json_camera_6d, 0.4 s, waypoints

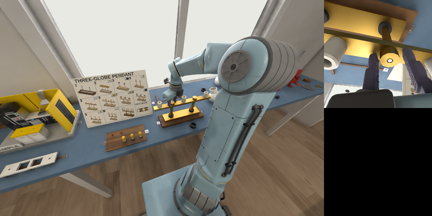R 71 -41 640, 0 72 69, -72 48 -50, 36. Base. Camera 1429, 0 -72 -69
{"arm": {"position": [0.071, -0.041, 0.640], "rotation": [0.689, 0.501, -0.524, -0.725, 0.475, -0.499], "gripper": 0.036}, "base": [0.000, 0.000, 0.000]}

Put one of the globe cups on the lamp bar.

{"arm": {"position": [0.114, -0.081, 0.607], "rotation": [0.689, 0.500, -0.524, -0.724, 0.475, -0.499], "gripper": 0.036}, "base": [0.000, 0.000, 0.000]}
